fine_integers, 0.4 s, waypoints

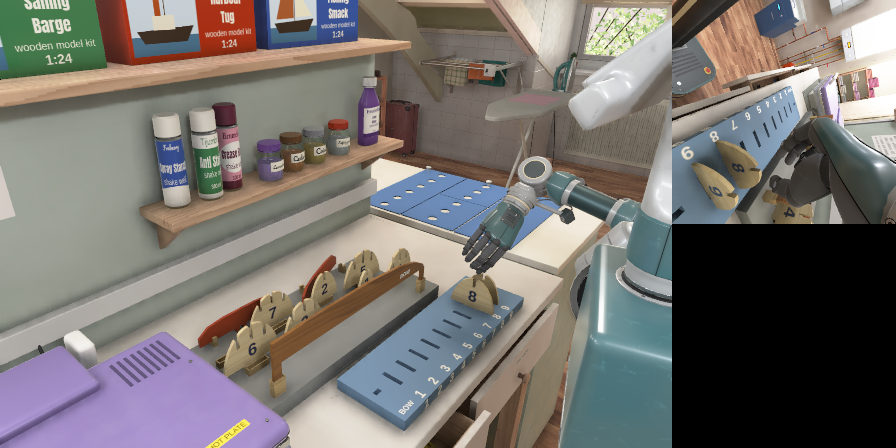R 295 -496 143, 49 3 -87, -6 100 1, 23, tips 15 28 124, 21 67 126, 4 65 125, -13 63 122, -28 69 110. Base. Camera 146 503 686, 41 -81 -42, -89 -45 0
29450,-49619,14347,-764,26297,288,2288,1517,2833,12427,2126,6699,12591,389,6543,12503,-1288,6276,12159,-2788,6894,10958,0,0,0

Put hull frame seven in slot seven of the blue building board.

33640,-46808,18415,1684,26416,-499,2398,1524,2692,12437,2123,6655,12506,390,6658,12503,-1288,6659,12157,-2715,6878,10961,-4,20,-1
